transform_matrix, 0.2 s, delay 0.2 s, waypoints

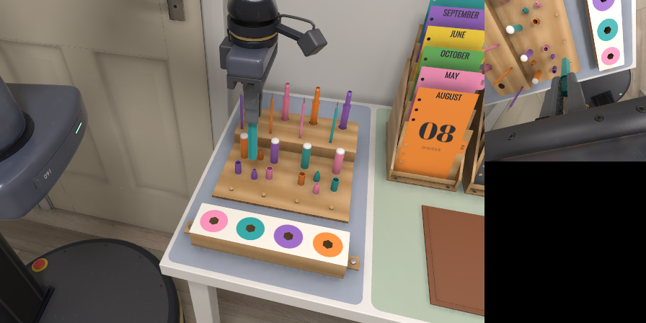R 499 50 183, 0 0 -100, -16 -99 0, 9. Base. Camera 535 -436 537, -8 72 -69, 100 10 -2
matrix: 0.987 -0.163 -0.004 0.499 -0.163 -0.987 0.002 0.050 -0.004 -0.001 -1.000 0.183; gripper: 0.009
base: 0.000 0.000 0.000

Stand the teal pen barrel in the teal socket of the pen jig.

matrix: 0.988 -0.153 0.008 0.497 -0.153 -0.988 -0.001 -0.030 0.008 0.000 -1.000 0.163; gripper: 0.008
base: -0.001 0.000 0.000
